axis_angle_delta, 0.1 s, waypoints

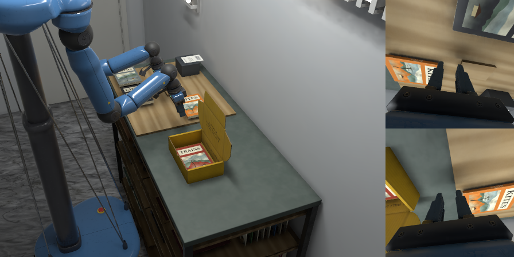R 503 -77 103, 24 -1 -97, 0 100 -1, 29. L 501 166 104, 24 0 -97, -1 100 -1, 29. Base. Camera -40 -1600 1189, 30 75 -59, 93 -36 1

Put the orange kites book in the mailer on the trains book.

right position: 10.2 0.8 -1.5; rotation: 0.47 -0.04 0.88 0.8
left position: 10.1 1.1 -1.6; rotation: 0.54 -0.05 -0.84 0.4
base: 0.0 0.1 0.0
